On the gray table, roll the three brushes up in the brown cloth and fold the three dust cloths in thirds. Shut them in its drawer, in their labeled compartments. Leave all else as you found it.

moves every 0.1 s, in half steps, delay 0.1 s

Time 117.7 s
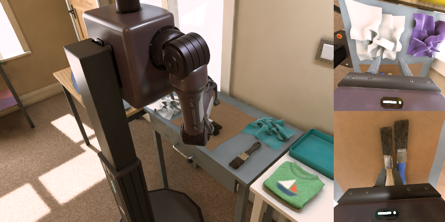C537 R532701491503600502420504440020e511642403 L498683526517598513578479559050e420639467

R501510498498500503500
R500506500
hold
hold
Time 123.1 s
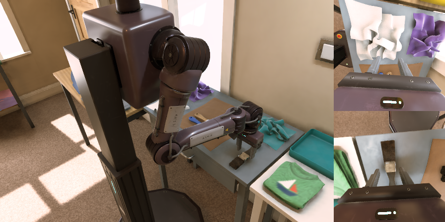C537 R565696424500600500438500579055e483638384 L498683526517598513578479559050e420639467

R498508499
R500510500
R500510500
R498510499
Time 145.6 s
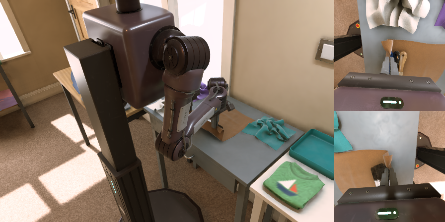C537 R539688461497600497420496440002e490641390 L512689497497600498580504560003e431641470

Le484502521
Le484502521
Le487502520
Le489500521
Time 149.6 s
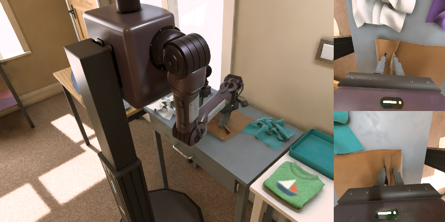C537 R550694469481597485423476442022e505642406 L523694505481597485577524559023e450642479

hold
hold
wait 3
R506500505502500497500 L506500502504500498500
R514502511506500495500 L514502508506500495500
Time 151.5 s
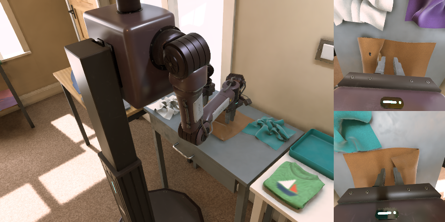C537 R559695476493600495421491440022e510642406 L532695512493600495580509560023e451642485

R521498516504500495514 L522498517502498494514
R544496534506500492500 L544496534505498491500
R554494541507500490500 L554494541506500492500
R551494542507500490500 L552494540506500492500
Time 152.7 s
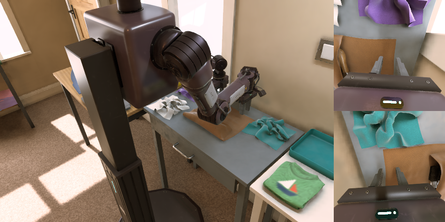C537 R584696495500600500420499440036e529634422 L557696530500600499580501560037e472633499

hold
hold
hold
hold
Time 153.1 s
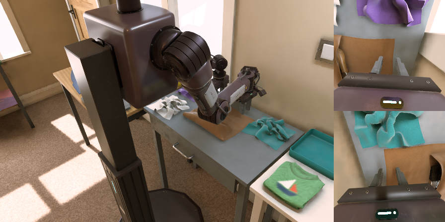C537 R583696494500600500420500440036e529634422 L556696530500600499580500560037e472633499

R500500500
R500500500 L498500499
hold
hold
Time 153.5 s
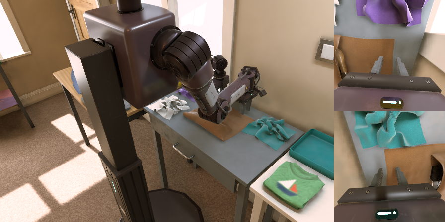C537 R584697495500600500420500440036e529634422 L557697530500600499580500560037e472633499

L497498500
hold
R498504499 L498506499
R500516497 L497518498502500501500
R500526497 L497524498
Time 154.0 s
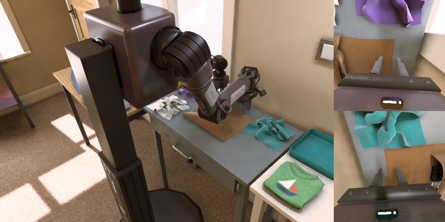C537 R584698495500600500420500440036e529633422 L556698530500600499580500560037e472633499

R498528499 L497526500
R498520499 L496520499
R498508499 L497510498
hold
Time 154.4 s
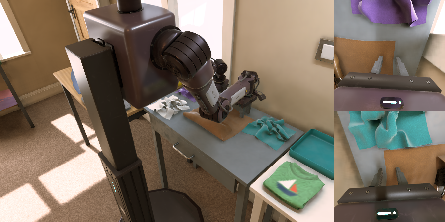C537 R584703495500600500420500440036e530633423 L556703531500600500580500560037e472632500

hold
hold
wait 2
R497498498 L497496498
hold
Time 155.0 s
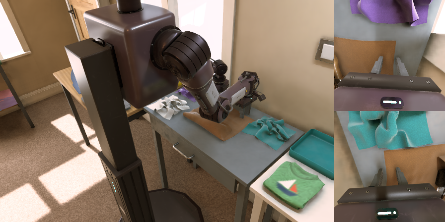C537 R584703495500600500420500440036e530633423 L556703530500600500580500560037e472632500

hold
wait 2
R498500499 L498500499
R498502499 L498504499
R498502499 L498506499
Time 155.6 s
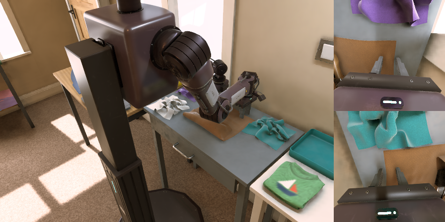C537 R584703495500600500420500440036e530633423 L556703530500600500580500560037e472633500

R498502499 L498504499
R498502499 L498504499
hold
R498502499
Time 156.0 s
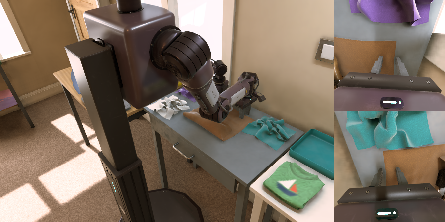C537 R583704495500600500420500440036e530633423 L556704530500600500580500560037e472632500

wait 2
R500502497500500500497 L498504499500500500497
R500502497500500500508 L498504499501500498508
R498502499
hold
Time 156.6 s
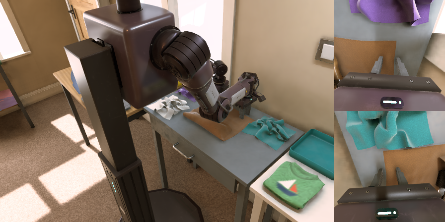C537 R584704494500600500420500440036e530633423 L556704530500600500580500560037e472632500

R498502499501500498497 L498504499500500500497
hold
hold
R498502499500500500508 L497502498501500498508
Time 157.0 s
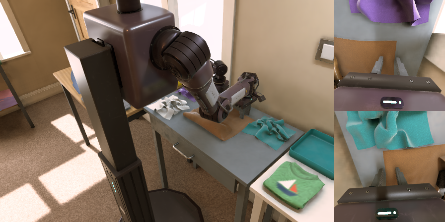C537 R584704495500600500420500440031e530633423 L556704530500600500580500560035e473632500

R498502499500500500497
L498504499500500500497
hold
R498502496500500500508
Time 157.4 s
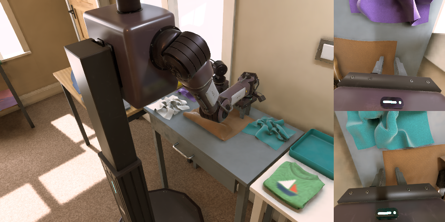C537 R584704495500600500420500440028e530633423 L556704530500600500580500560033e473632500

R497502498500500500497 L497504498500500500508
R498504499 L498504499501500498497
hold
R497504498500500500508
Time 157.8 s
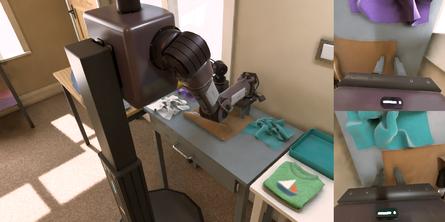C537 R584704495500600500420500440030e530633423 L556704530500600500580500560029e472632500

R498504499501500498497
hold
R500504497500500500500 L497504500500500500497
R498502496
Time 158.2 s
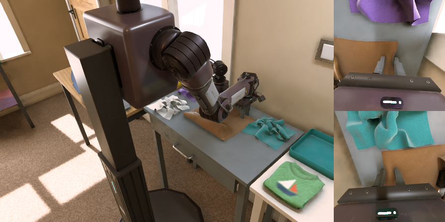C537 R584704495500600500420501440027e530633423 L556704530500600500580500560026e472632500

R498502499500500500497 L498504499500500500497
R498504499
R498504499500500500497 L498504499501500498497
hold
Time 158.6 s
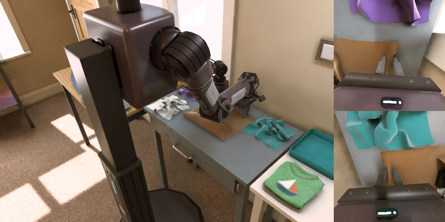C537 R584704495500600500420500440020e530633423 L556704530500600500580500560020e473632500

R498502499501500498497 L497504500500500500497
hold
R500504497500500500497 L497504500500500500497
hold
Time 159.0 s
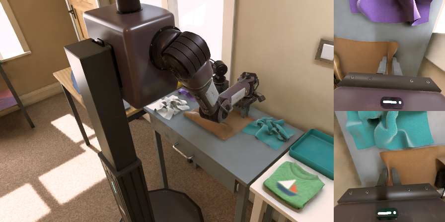C537 R584704495500600500420501440014e530633423 L556704530500600500580500560015e473632500

R498504499500500500497 L498504499501500498497
hold
R498502499500500500497
hold
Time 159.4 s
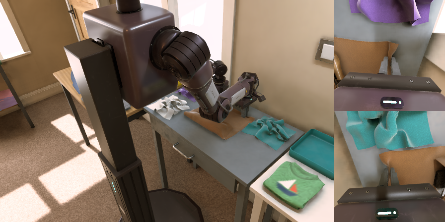C537 R584704495500600500420500440007e530633423 L556704530500600500580500560009e472632500

R497504498
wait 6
R498506496
hold
R497504498
L497506500
hold
L497504500
R498506496
hold
hold
R498506496500500500497 L498504499500500500497
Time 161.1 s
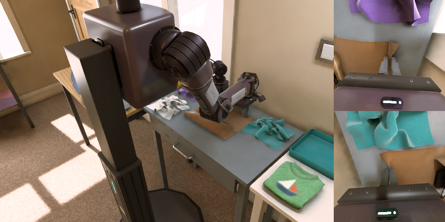C537 R584704495500600500420500440002e530633423 L556704530500600500580500560009e472632500

hold
hold
R497506498500500500504
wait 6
R493492492 L494490498
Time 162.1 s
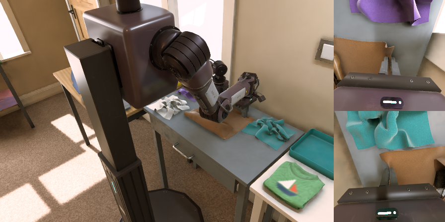C537 R584704495500600501420500440002e530633423 L556704530500600500580500560008e472632500

R487480487 L489478494
R479470484501500496500 L483470489504498495497
R475468480503500492500 L476468482506498492500
R473468479506500492500 L473470479507500490500
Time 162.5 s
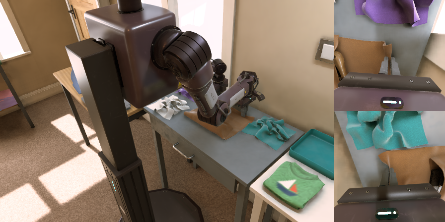C537 R582701493501600501420501440002e527635419 L555700529501600501580498561008e468635498

R475472480507500490500 L473472482509500492500
R476478482507500490500 L473478482508500493500
R476484479506500492500 L473484482506500492500
R474486478506500492500 L472488481506500492497
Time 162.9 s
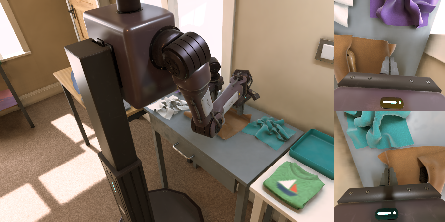C537 R576694489508599506421510440002e521640410 L549694525508599507579489560003e458639495

R473488476505500491500 L470486480506500492500
R471486478505500491500 L470486480506500492500
R471486478506500492500 L470488480506500492504
R473490479506500492500 L471490478506500492500
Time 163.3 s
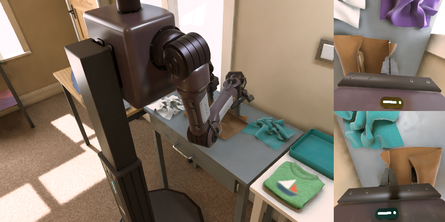C537 R569691484515598511422519440002e515642398 L542691520515598512578481559002e444642493

R474496478506500492500 L472494481506500492500
R473498476506500492500 L472496481505500494500
R471496478506500492500 L473496479505500494500
R474496478505502494500 L472496481506500492500
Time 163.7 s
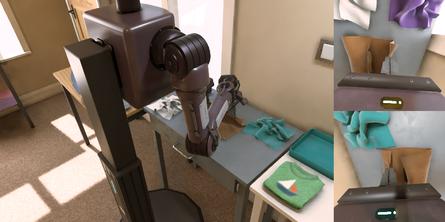C537 R563690479521597516423526441002e514642387 L536690515521597516577474558003e434642495

R474496478505500494500 L470498480506500492500
R473496479506500492500 L470498480505500494500
R471496478506500492500 L472496481505500494500
R473500476503500492500 L471498478505500494500
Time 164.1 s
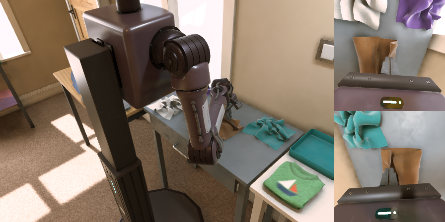C537 R558689475525595519424532443002e516640379 L531689511525595519576468557003e427640499

R471504475503500492500 L470502477505500494500
R470504477505500494500 L470504477505500494500
R470504477505500494500 L469504478505500494500
R470504477505500494500 L469504478505500494500
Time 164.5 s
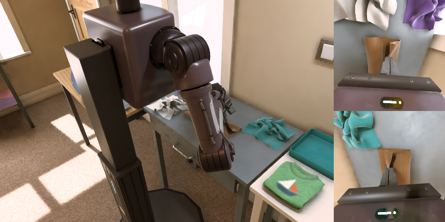C537 R552690470530593523426538444002e523636368 L525689506530593523574462556003e419636508

R470504477504500495500 L470504477505500494500
R473506479502500497500 L475508480
R479510484 L479510484
R482512484 L479512484
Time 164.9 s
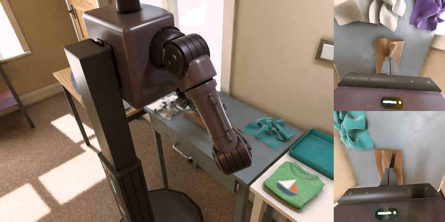C537 R545691466534591525428542445002e533630363 L519691502534591526572458555003e417630520

R481510485 L480510487
R487504490 L488504493
L494502498
L498500499
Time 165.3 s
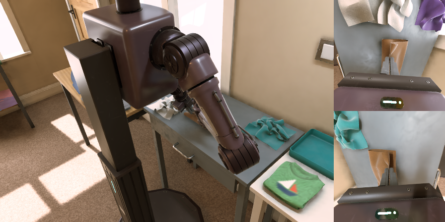C537 R542693463534591525428542445002e536628362 L515693499534591525572458555003e416628523

hold
hold
hold
R495504494 L494504495
R490508490 L487508490
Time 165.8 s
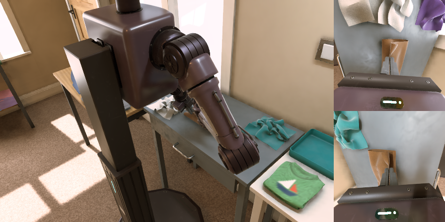C537 R542693463534591525428542445002e536628361 L515693499534591525572458555003e416628523

R489510489 L485508491
R487510490 L486508492
R487510490 L486508489
R489510489 L486510489
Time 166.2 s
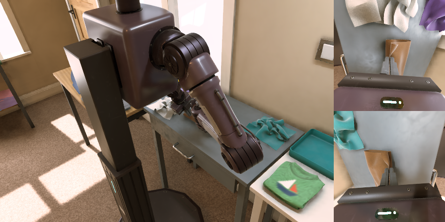C537 R540695461534591525428542445002e538627361 L512695497534591525572458555003e417627525

R486512489 L485512491
R486516489e500500503 L485516491
R486516489 L486518489
R485516486 L484516488
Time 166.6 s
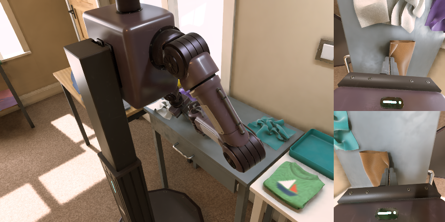C537 R537699459533591525428542445002e540626362 L510698495534591525572458555003e418626527

R485512486 L483512487
R483508487 L483508489
R483506487 L481506488
R484506488 L483506487
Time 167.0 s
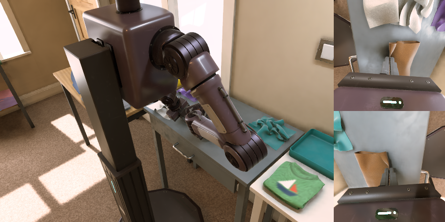C537 R533701456534591526428542445002e541625362 L506701492534591525572458555003e419625528

R489504491
L497500498
hold
hold
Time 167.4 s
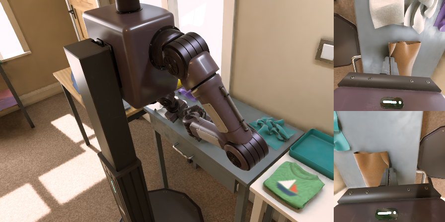C537 R532702455534591525428542445002e542625362 L505702491534591525572458555003e420625529

hold
hold
R494498495499500502500 L491500495500500503500
R489498491496500505500 L486500492498500506500
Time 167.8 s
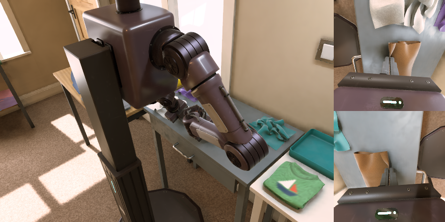C537 R531702455533591525427541445002e541625362 L504702491533591525573459555003e420625529

R487500487495500506500 L485500491496500505500
R487500487496502505500 L486500492496500505500
R486500489496502505500 L486500489495500506500
R487500490495500506500 L486498492495498506500
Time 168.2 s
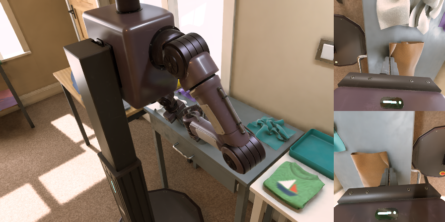C537 R529702453529593522425536444002e538626359 L501702489529593522575464556003e416626526

L491498495
hold
R498498499
hold
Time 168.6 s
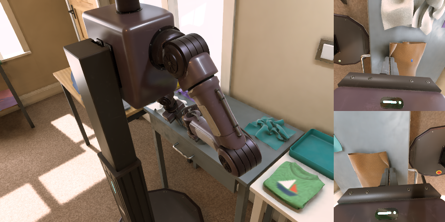C537 R528702452527594521425534444002e536626358 L500702488527594521575466557003e415626525

hold
R498500499498500499518 L498500499500500500518
hold
hold
